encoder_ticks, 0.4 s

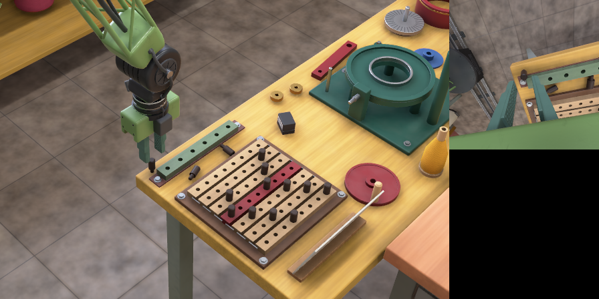R joints -2 37 116 1 27 -89, 762 24 53, 0 0 -100, 100 0 0, 30. Torso joints 544. Camera 76 -783 1134, 53 47 -71, 69 -72 4
2027,2472,3369,2055,2351,1040,30,544

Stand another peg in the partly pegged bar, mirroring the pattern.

2026,2479,3372,2056,2341,1040,23,544
